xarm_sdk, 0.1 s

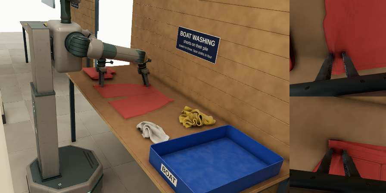R 744 100 818, 31 0 -95, 1 -100 0, 32. L 372 210 814, 0 0 -100, 0 -100 0, 31. Base. Camera -343 -1696 1611, 47 79 -40, 87 -48 8
right.set_servo_cartesian([743.6, 100.4, 817.6, -180.0, -18.2, 0.6])
right.set_gripper_position(209)
left.set_servo_cartesian([371.9, 210.3, 814.2, 179.8, 0.0, 0.1])
left.set_gripper_position(205)
base.move(0.0, 0.0, 0.0)

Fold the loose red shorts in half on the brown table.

right.set_servo_cartesian([744.8, 94.9, 814.3, -180.0, -18.1, 0.1])
right.set_gripper_position(170)
left.set_servo_cartesian([371.3, 206.0, 812.3, 179.7, 0.0, 0.1])
left.set_gripper_position(172)
